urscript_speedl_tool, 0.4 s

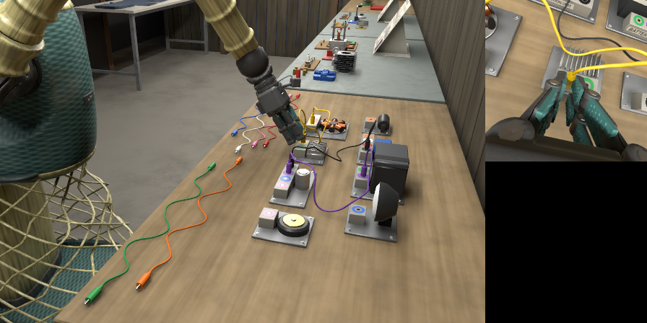R 146 452 1087, 52 83 -19, -31 -2 -95, 12. Base. Camera 501, 0 44 90, 100 0 0

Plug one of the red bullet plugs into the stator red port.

speedl(in_tool([0.001, 0.001, -0.008, 0.00, -0.01, 0.00]), a=5)
rq_move(206)
set_base([0.000, 0.000, 0.000])
